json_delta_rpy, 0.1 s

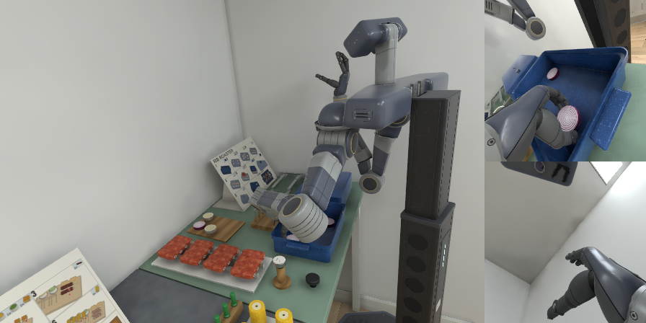R 334 -154 630, 66 14 74, -69 -27 67, 96, tips 15 -12 123, 21 106 124, 4 106 125, -13 107 122, -28 104 102. L 249 261 34, 0 0 -100, 17 98 0, 50, tips 15 -13 124, 24 -78 125, 6 -77 125, -10 -43 55, -22 -42 51. Base. Camera -374 971 694, 73 -60 -33, -66 -74 -13

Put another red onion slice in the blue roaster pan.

{"left": {"position": {"x": 0.1, "y": -0.2, "z": -3.7}, "grip": 0.37}}
